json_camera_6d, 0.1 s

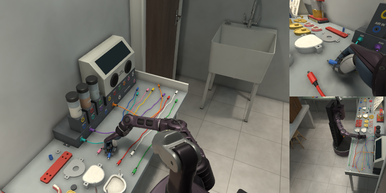R -180 293 1235, -5 99 10, -100 -6 6, 1, tips 14 30 103, 13 50 104, 6 37 54, -8 34 48, -18 33 43. Base. Camera 1012, 0 -79 -62
{"arm": {"position": [-0.180, 0.293, 1.235], "rotation": [-0.069, 0.093, -0.993, -0.996, -0.056, 0.064], "gripper": 0.001, "thumb": [0.014, 0.030, 0.103], "index": [0.013, 0.050, 0.104], "middle": [0.006, 0.037, 0.054], "ring": [-0.008, 0.034, 0.048], "little": [-0.018, 0.033, 0.043]}, "base": [0.000, 0.000, 0.000]}

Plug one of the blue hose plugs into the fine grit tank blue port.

{"arm": {"position": [-0.182, 0.271, 1.220], "rotation": [-0.096, 0.091, -0.991, -0.994, -0.065, 0.090], "gripper": 0.000, "thumb": [0.014, 0.041, 0.099], "index": [0.015, 0.038, 0.099], "middle": [0.006, 0.038, 0.052], "ring": [-0.009, 0.035, 0.048], "little": [-0.018, 0.034, 0.043]}, "base": [0.000, 0.000, 0.000]}
